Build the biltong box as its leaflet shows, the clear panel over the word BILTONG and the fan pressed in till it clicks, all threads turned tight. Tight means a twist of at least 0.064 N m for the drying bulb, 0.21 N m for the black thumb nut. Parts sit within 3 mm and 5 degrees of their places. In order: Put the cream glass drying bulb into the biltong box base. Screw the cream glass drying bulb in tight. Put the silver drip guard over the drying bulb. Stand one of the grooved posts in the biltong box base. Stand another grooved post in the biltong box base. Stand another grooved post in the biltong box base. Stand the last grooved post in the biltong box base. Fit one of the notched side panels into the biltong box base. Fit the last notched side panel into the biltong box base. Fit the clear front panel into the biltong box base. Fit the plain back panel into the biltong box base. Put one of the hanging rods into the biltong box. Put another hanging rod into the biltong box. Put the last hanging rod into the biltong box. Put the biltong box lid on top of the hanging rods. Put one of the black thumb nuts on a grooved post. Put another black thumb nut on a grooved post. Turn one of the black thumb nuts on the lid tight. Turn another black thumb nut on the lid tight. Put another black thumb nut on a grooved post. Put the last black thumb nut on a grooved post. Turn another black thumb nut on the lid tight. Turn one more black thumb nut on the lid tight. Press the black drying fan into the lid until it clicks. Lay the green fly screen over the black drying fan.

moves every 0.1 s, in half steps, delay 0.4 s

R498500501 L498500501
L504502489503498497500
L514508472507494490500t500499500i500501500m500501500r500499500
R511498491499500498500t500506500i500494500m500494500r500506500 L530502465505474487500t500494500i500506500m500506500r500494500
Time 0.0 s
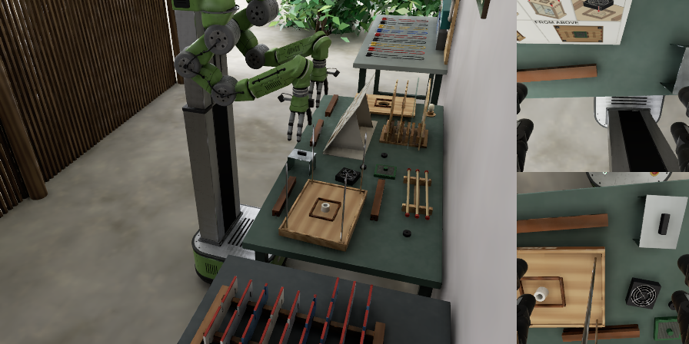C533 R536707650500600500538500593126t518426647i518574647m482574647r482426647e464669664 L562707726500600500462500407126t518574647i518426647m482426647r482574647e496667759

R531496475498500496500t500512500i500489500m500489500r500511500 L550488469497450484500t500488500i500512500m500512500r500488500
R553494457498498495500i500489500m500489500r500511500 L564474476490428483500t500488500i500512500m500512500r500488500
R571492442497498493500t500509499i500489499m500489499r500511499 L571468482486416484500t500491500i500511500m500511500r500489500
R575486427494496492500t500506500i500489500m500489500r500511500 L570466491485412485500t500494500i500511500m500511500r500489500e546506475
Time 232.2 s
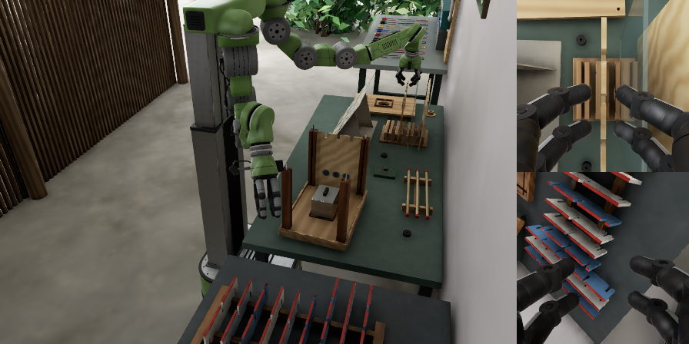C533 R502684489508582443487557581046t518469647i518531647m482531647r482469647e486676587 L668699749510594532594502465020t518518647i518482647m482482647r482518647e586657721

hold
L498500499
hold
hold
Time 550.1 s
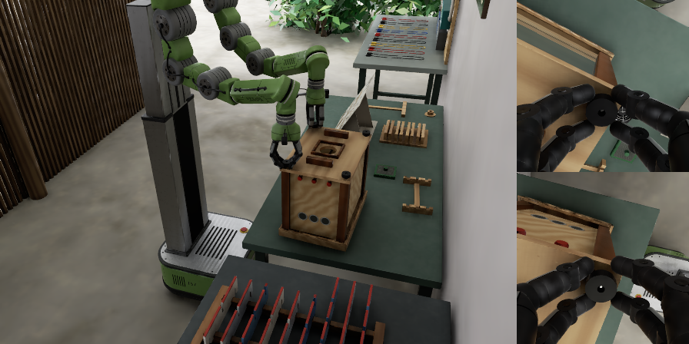C533 R518695571500600500400500498013t518485647i518515647m482515647r482485647e459643620 L548695640500600500486500599013t519514646i518485646m482485647r482515646e499652696

R499498502500390498500t500505500r500505500 L499498502500390498500i500504500
R497498503500430500500t500499500i500494500m500495500r500505500 L499496502500430500500i500504500m500506500r500495500
R497498503500472500500t500498500i500494500m500495500r500500499 L499496504500472500500i500505500m500506500r500495500
Ri500497500m500495500r500499500 Lr500495500
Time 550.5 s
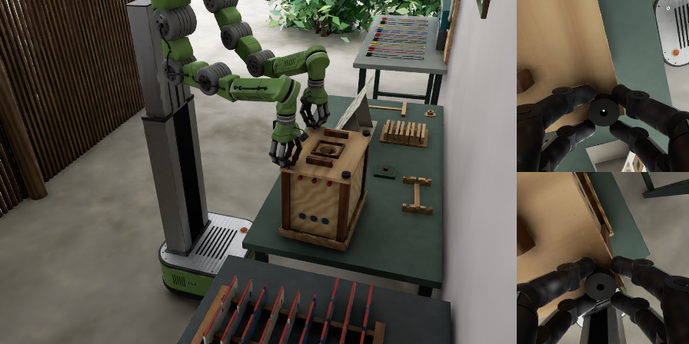C533 R518695571500600500434500425011t518487647i518514647m482514647r482487647e459639620 L548695640500600500417500556012t519515647i518486646m482487647r482514646e499653696

Rt500501500i500497499m500499499r500503499 Li500505500r500495500
Rt500505498i500493496m500495497r500509497 L497498503t500496499i500504498m500505498r500496498
Rt500508497i500489494m500492495r500513495 Lt500495498i500505497m500506497r500495497
R497498505500526500500 L497498503500524500500i500504497m500505497r500496497
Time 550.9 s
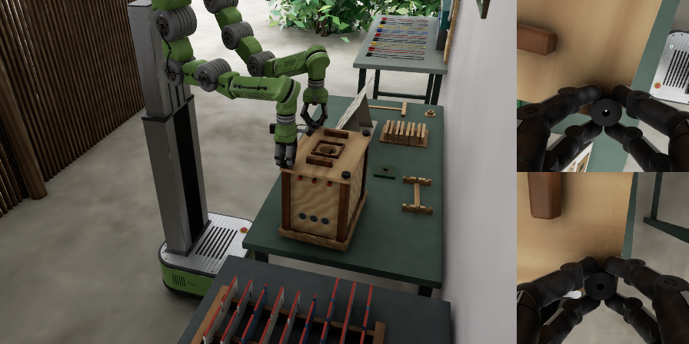C533 R518695570500600500471500404003t519489646i518508647m482508647r482489647e458636621 L548695640500600500401500517008t519515647i518491647m482493647r482509647e499655696

R497496505500570500500t499506498m500493497 L497498503500568500500t500496499i500506498m500506497r500494497
R497496505500604500500 L497498505500604500500t500496499i500507498m500507497r500492497
R497496503500616500500i500491496 L499498504500616500500t499496499i500508497m500508497r500491497
R499496502498616500500 L499498504500616500500t499496498i500509496m500509496r500490496
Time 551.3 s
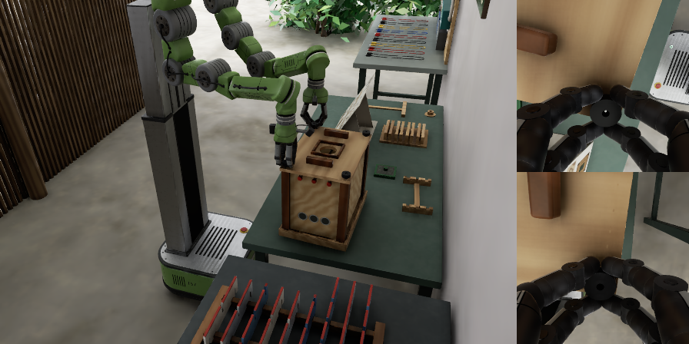C533 R518696570500600500469500405000t519491646i518506646m482505645r482492646e458636621 L548695640500600500402500518005t519513646i518492646m482495647r482508647e499655696

R499496502498616500500 L499498506500618500500t499495498i500510496m500510496r500490496
R499496502500618500500 L499498506500618500500m500511495r500489495
R500496500500618500500 L501498506500616500500i500510496
R500496500500618500500 L501498506500616500500
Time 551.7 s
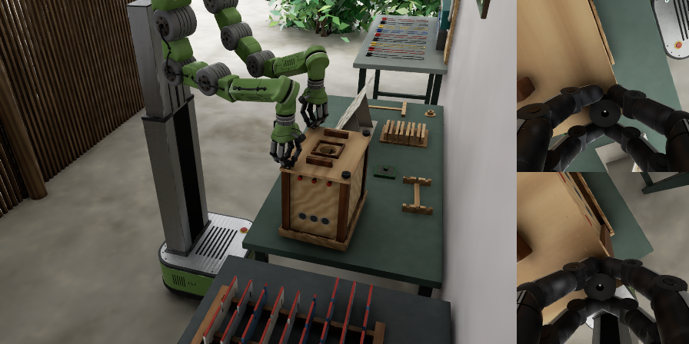C533 R517696571500600501415501448000t519491646i518505646m482504644r482495645e458640621 L548695639500600500437500578003t519511646i518492646m482495647r482508647e499654696

R498496500498618500500 L501498506500618500500
R498496499498616500500 L501498506500618500500
R498496499500616502500 L501498506500618500500
R498496499500618500500 L501498506500616498500
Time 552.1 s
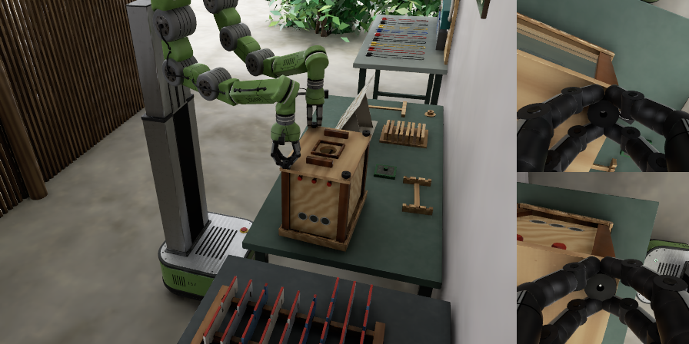C533 R518696571500600500404500528000t519491646i518505646m482504644r482495645e459644621 L548695640500600500516500599000t519509645i518493646m482495647r482507646e499652696

R497496497500618500500 L501498506500616498500t500497499
R496496499498618500500 L501498506501616498500
R496496499499618502500 L501498506502618500500
R494496499500618500500 L501496506500618500500i500510496
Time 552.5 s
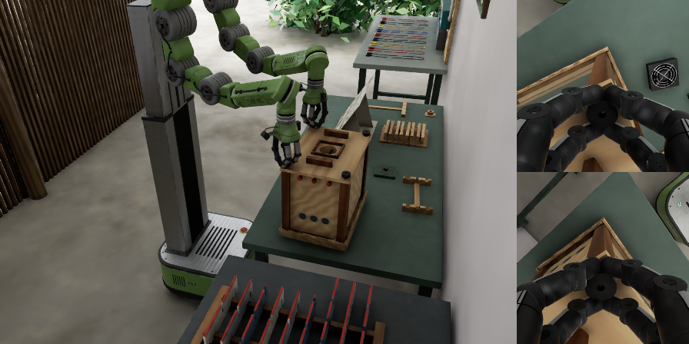C533 R518696571500600501456500590000t519492646i518506646m482504645r482495645e459648620 L548695640499600500584501555000t519508645i518493646m482495647r482507646e498650697

R494496499500618500500 L501496506500616500500
R494496499498618500500 L501496506500616498500
R494496499499618502500 L503498505500618498500
R494498501500616500500 L503496505498618499500
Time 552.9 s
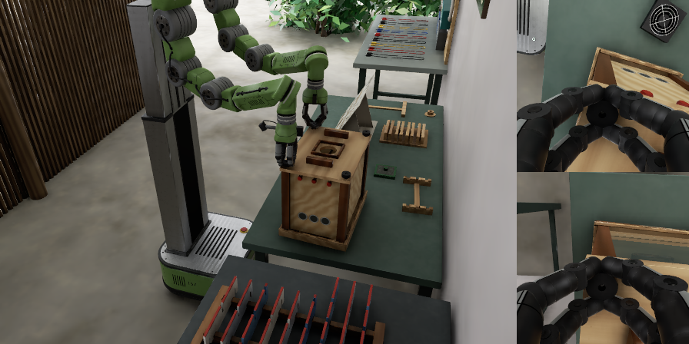C533 R518696571500600500527500596000t519492646i518506646m482505645r482496645e460652620 L548695640500600500599500485000t519508645i518493646m482497646r482505645e498648697

R494498501500618500500 L503496505498618499500
R494498501500618500500 L503498505500616498500
R496498501500618500500 L503496503500616498500
R496496501500616502500 L503496503500616500500
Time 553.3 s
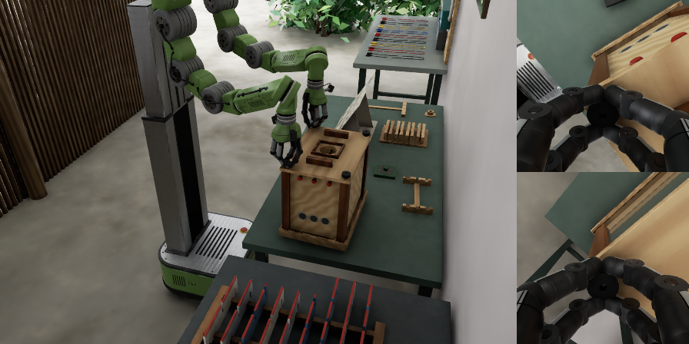C533 R518696571500600500594500535000t519493646i518507646m482505645r482497644e461656619 L548696640499600500547501412000t519508645i518494646m482497646r482505645e497645697

R494498501500616502500 L503498503500618500500e504460499
R494498501498618500500 L503496503498618500500
R494496501498618500500 L501496504498618499500
R494498501500592500500i500491496r500504498 L500498502500592498500i500506497m500507497r500492497
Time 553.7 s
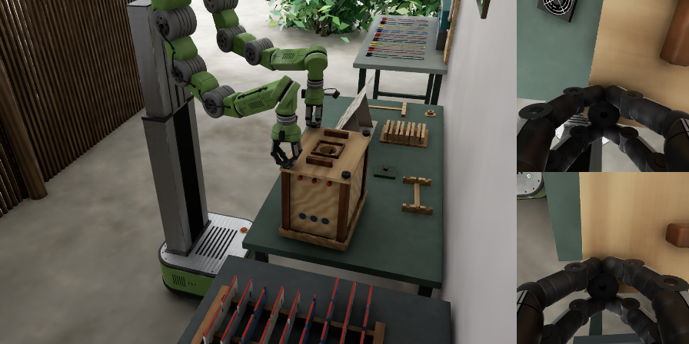C533 R518696571500600500589500454000t519493646i518507646m482505645r482497644e462659618 L548696640500600500467500406000t519508645i518495646m482497646r482505646e497642698

R495498503500548500500t500499499i500498498m500500499r500498500 L499498502500548500500t499500500i500500499m500498499r500498499
Rt500495500i500505500m500507501r500492501e499474504 L499496502t499504501i500493501m500490501r500506501
Rt500494501i500508501m500510502r500490502e499472504 Lt499505501i500491501m500488501r500508501
R497496503t499494502i500508501m500510502r500489502 Lt500506501i500490501m500487501r500509501
